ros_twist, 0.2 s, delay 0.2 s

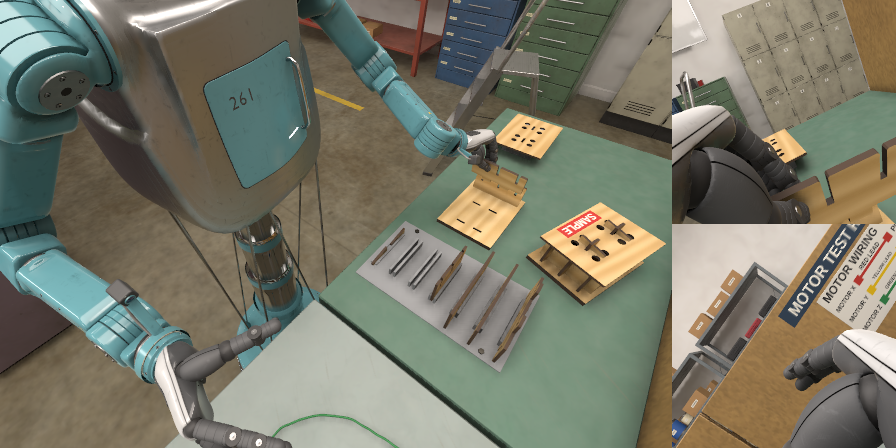R 382 -329 1227, 76 63 16, 65 -76 -4, 96, tips 15 -12 123, 21 106 124, 4 106 125. L 471 402 1049, 45 27 -85, -18 -91 -38, 1, tips 15 -37 124, 21 -53 126, 4 -54 125. Base. Camera 500 -379 1587, -36 56 -74, 85 52 -2

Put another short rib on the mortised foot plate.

right_twist: {linear: {x: 0.000, y: 0.000, z: 0.000}, angular: {x: 0.00, y: 0.00, z: 0.00}}
right_gripper: {position: 0.096}
right_thumb: {thumb_x: 0.000, thumb_y: 0.000, thumb_z: 0.000}
right_index: {index_x: 0.000, index_y: 0.000, index_z: 0.000}
right_middle: {middle_x: 0.000, middle_y: 0.000, middle_z: 0.000}
left_twist: {linear: {x: 0.000, y: 0.000, z: 0.000}, angular: {x: 0.00, y: 0.00, z: 0.00}}
left_gripper: {position: 0.000}
left_thumb: {thumb_x: 0.000, thumb_y: 0.000, thumb_z: 0.000}
left_index: {index_x: 0.000, index_y: 0.000, index_z: 0.000}
left_middle: {middle_x: 0.000, middle_y: 0.000, middle_z: 0.000}
cmd_vel: {linear: {x: 0.000, y: 0.000}, angular: {z: 0.00}}
